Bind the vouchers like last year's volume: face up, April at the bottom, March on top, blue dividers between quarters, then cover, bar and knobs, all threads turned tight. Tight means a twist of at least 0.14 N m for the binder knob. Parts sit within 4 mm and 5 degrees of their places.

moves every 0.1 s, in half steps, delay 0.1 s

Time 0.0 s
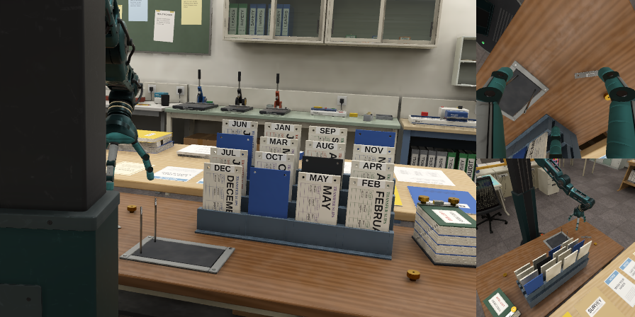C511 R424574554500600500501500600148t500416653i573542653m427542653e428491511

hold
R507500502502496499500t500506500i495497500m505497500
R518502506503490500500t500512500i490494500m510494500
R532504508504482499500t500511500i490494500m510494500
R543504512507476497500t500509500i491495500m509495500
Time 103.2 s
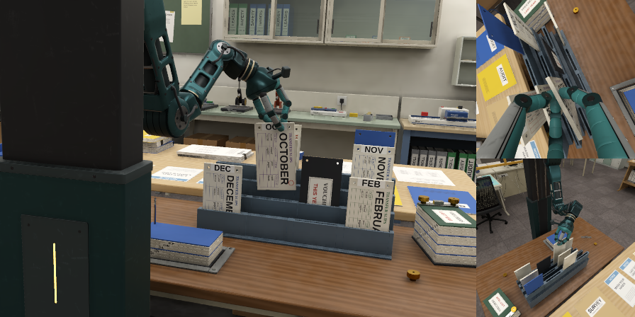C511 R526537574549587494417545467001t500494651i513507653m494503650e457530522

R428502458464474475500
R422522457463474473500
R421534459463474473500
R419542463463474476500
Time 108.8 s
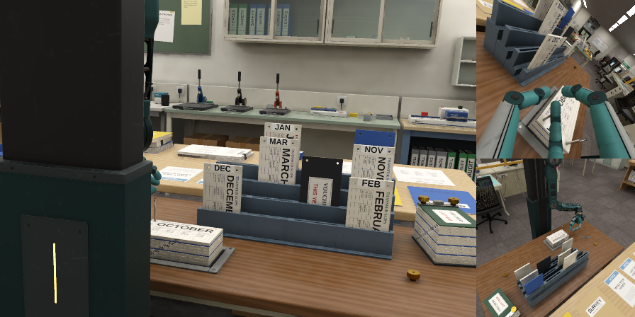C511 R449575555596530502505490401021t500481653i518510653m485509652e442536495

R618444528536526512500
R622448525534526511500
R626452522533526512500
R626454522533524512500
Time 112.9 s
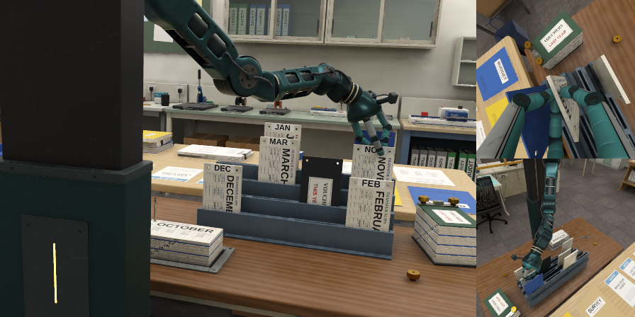C511 R593551571546589497414543472007t500490652i515508653m492504653e497507531

Rt500522488i473485482m524486480
Rt500522486i471483478m526485477
Ri472484479
hold
R500488500
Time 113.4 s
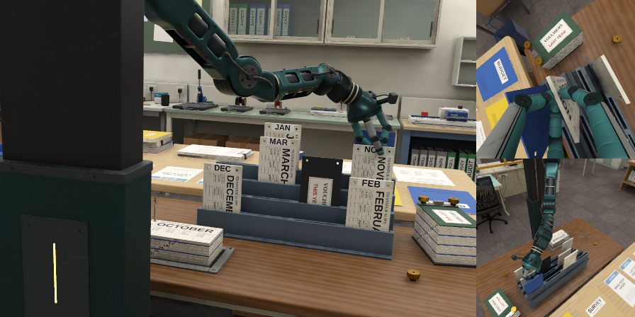C511 R593551571546589497414543472001t500494651i513507652m495503651e497507531

R500472500
R500452500
R498434501
R496418498499502498500
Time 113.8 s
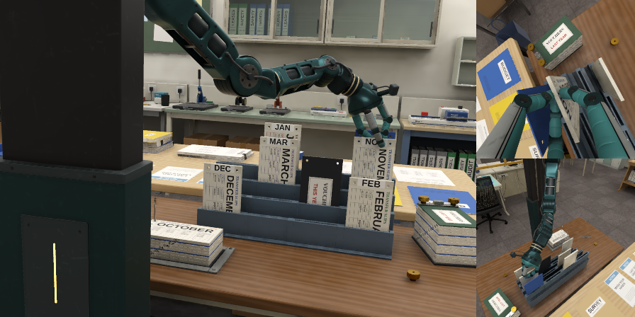C511 R593544571546589497414543472001t500494651i513507652m495503651e497507531

R491406495496502495500
R472404484490504488500
R442408470482506474500m525485479
R412432461472508466500
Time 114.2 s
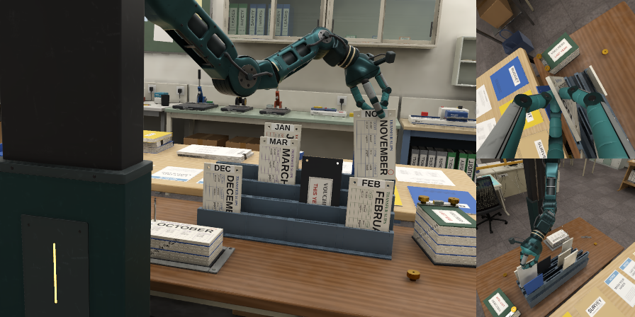C511 R589524568552585491417548471001t500494651i513507652m495503651e496507532

R386464461470506463500
R371494467468502464500
R366516474468498469500
R370530479467494475500
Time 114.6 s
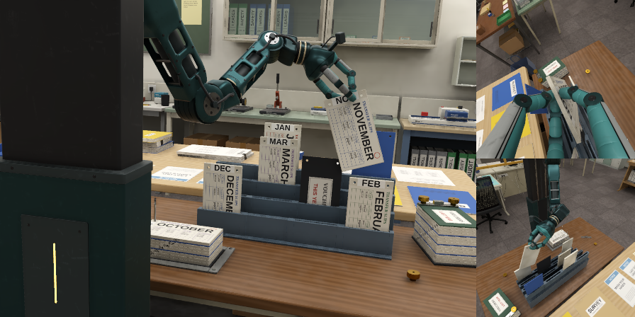C511 R565517560572565474431561461001t500494651i513507652m495503651e476522528

R372540477467490478500
R372546477465486479500
R373550476465482482500
R375554475465480485500
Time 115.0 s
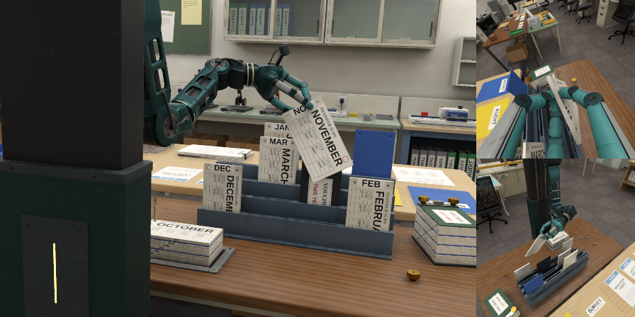C511 R538525556583545468445560441001t500494651i513507652m495503651e453534512

R378558475463480486500
R378560475462478487500
R379564474463476489500
R379564474461476490500
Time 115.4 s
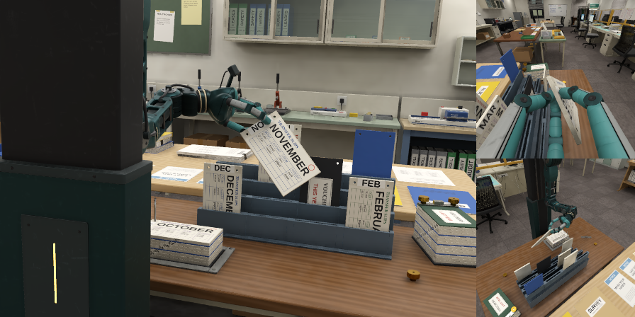C511 R512536551592528473462546420001t500494651i513507652m495503651e442536490

R382564474460476489500
R382566474460476489500
R385568475458474490500
R385568475457474491500
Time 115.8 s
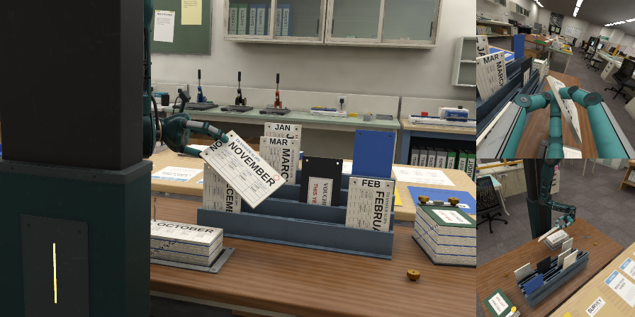C511 R486549545598515485482524405001t500494651i513507652m495503651e448534477

R385568475457474491500
R389568477456474489500
R396568479453476489500
R407566483454478491500
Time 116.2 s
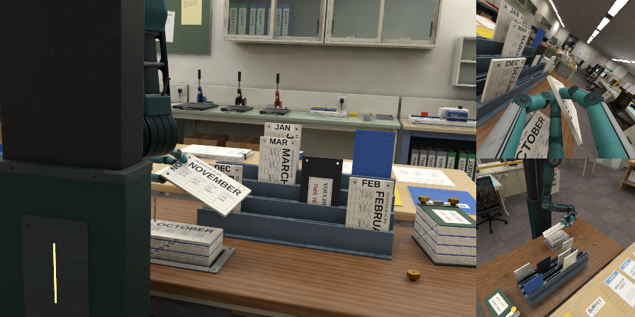C511 R462563541600505502503493400001t500494651i513507652m495503651e455535484

R422560489455480492500
R445554495459482494500
R467552501463486496500
R484550503472490497500
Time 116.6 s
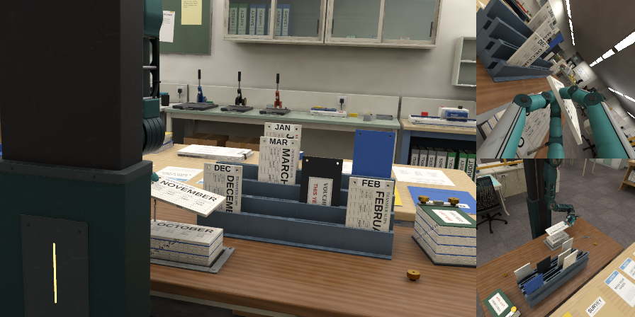C511 R447575540599502517516463409001t500494651i513507652m495503651e448536492

R495544504483494498500
R500532503
R500516500
hold
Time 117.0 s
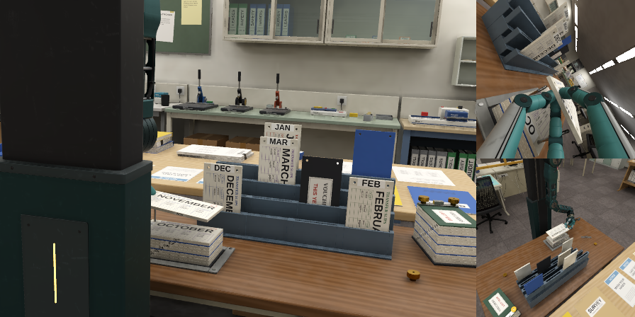C511 R446584540598502520518453414001t500494651i513507652m495503651e444536494

hold
hold
R500500500497496500500
R500502503496490498500
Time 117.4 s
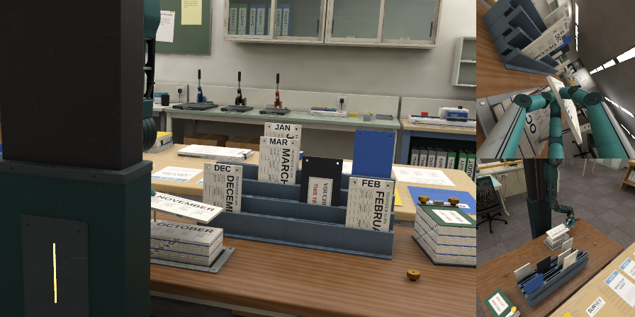C511 R446584540598503520519453414001t500494651i513507652m495503651e444536494

R501506502496490498500
R502508499
R500510500500498503500
R498510501502500506500
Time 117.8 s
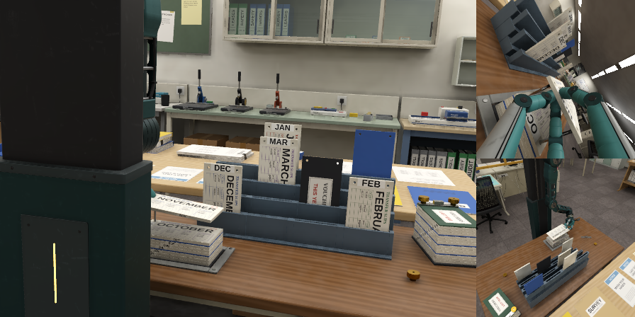C511 R446585540597503525523451416001t500494651i513507652m495503651e445536494

R500506500502500506500
hold
hold
R500516500500500503500
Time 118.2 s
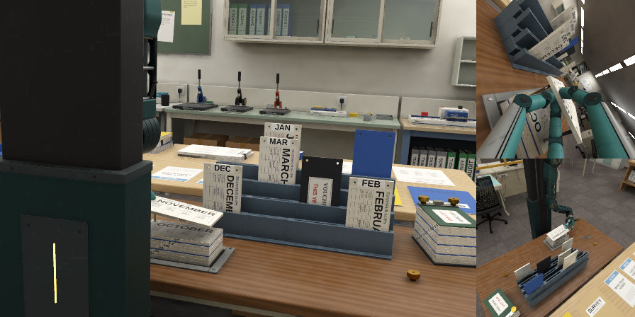C511 R446586541596506526525453415001t500494651i513507652m495503651e446536493

R500530500501500504500
R500532500503500507500
R500528500503500510500
R500518500504500515500
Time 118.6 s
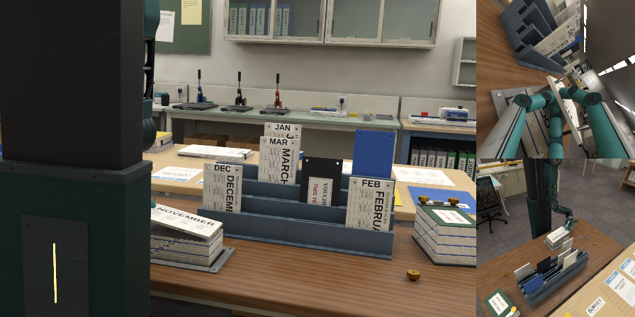C511 R446592541596509526527456415001t500494651i513507652m495503651e444536494

R502508499504500517500
R502502499503500516500
R502502499503500513500
hold
